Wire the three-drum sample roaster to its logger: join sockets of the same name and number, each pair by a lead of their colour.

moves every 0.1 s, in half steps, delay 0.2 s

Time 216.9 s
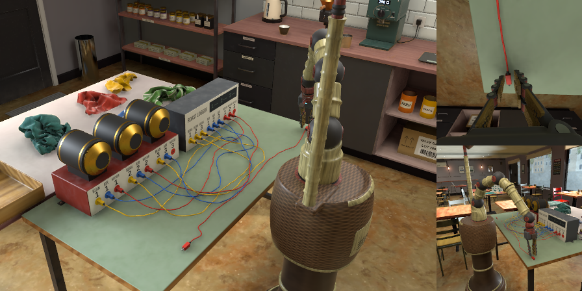C531 R621772768509598516413500549023e606632681

R501516496
R499510497
hold
hold
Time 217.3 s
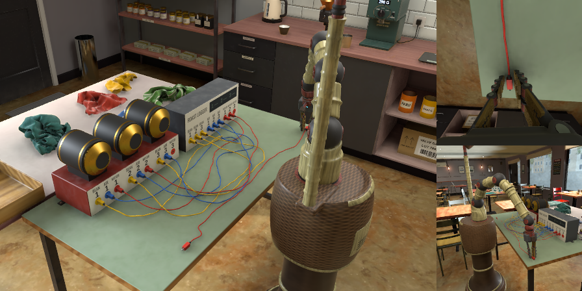C531 R621776767508598516411500546023e607634683

hold
R499498497500500500477
hold
hold
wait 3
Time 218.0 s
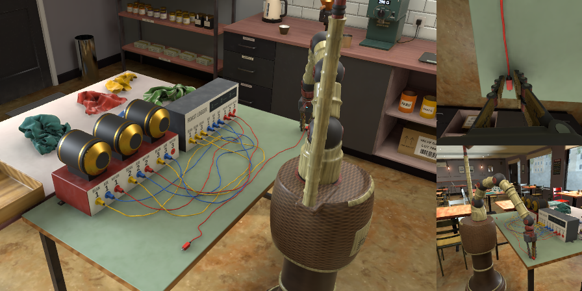C531 R621776767508598516411500546022e607634683

hold
hold
hold
hold
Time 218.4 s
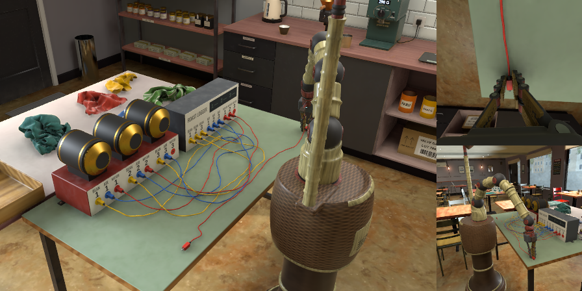C531 R621776767508598516411500546014e607634683

R501496498
hold
hold
hold
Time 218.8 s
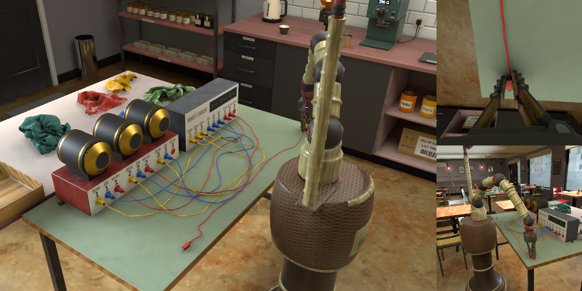C531 R621776767508598516411500546013e607634683

R499472497
R498446499500496500500
R489420505502488501500
R477418509500478500500
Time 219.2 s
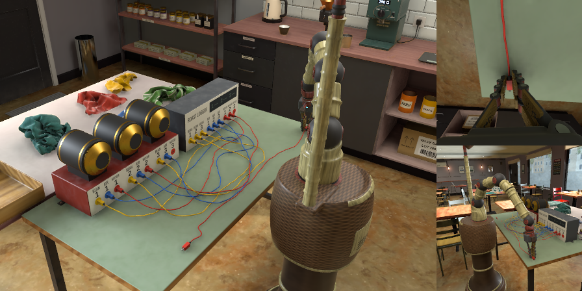C531 R621771768508598516411500546013e606631681

R457436524500470500500
R438466538500464500500
R426490541500462500500
R420494542500462500500
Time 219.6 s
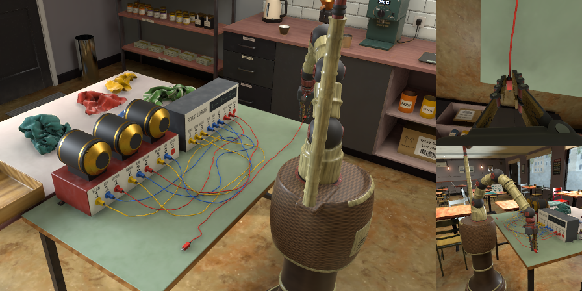C531 R615759771506598517405500530013e603626679

R419492537502462501500
R420490535502462501500
R418488531501460503500
R416492527501460503500
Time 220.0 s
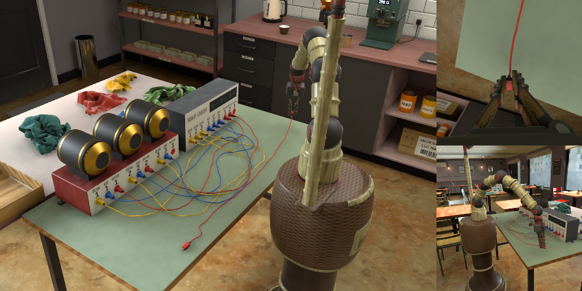C531 R598759781501598518400501503013e596630683

R414492526502462501500
R413492521502462501500
R411492514502462501500
R409492508502462501500
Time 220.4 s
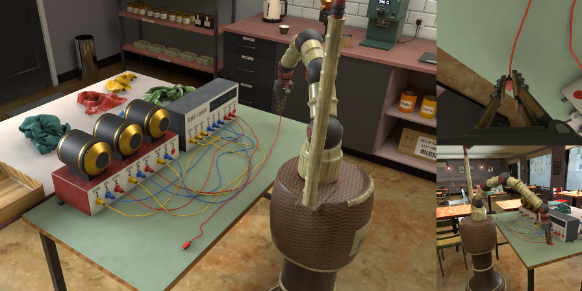C531 R580758787496598517403500475013e589635687

R411492502499462502500
R411492500499462502500
R410492497502460501500
R410498494502460501500
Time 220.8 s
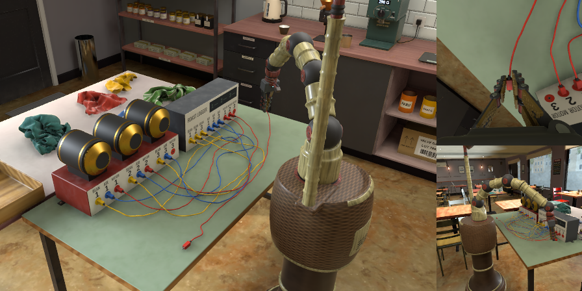C531 R559757790491598515416500446013e581638689

R412508493502462501500
R418518500501464503500
R436528502499468502500
R455530506500474500500
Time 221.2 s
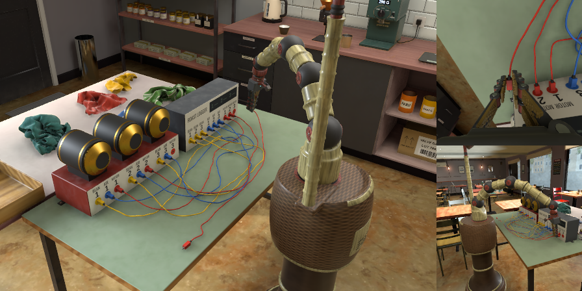C531 R540759790487598512434500425013e572644690

R476520503502484501500
R490510500
hold
R501498496
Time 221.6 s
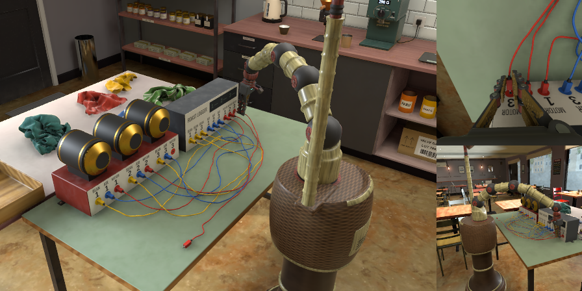C531 R534764792485598510444500417013e569650693

R499496497500500500500
hold
hold
hold
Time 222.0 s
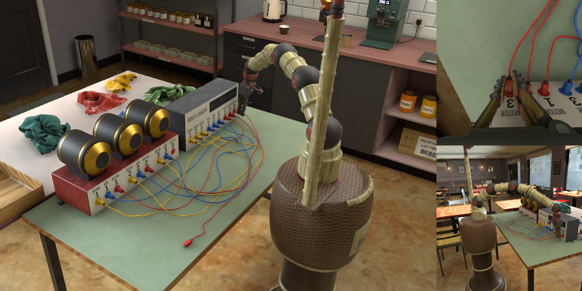C531 R534764792485598510444500417013e569651693

R498496499
R494496501
R492496502
R489494502502500501500
